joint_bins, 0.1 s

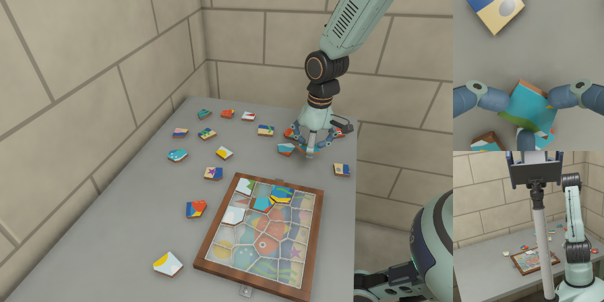R joints 31 25 125 12 23 -71, 325 -202 48, 2 0 -100, 87 49 2, 41, tips 0 -28 132, 26 12 133, -26 13 133. Torso joints 276. Base. Camera 315 467 580, 29 -71 -64, -94 -33 -5

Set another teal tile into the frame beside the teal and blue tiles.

116 128 127 127 128 112 48 128 128 128 128 128 128 128 128 128 128 128 128 128
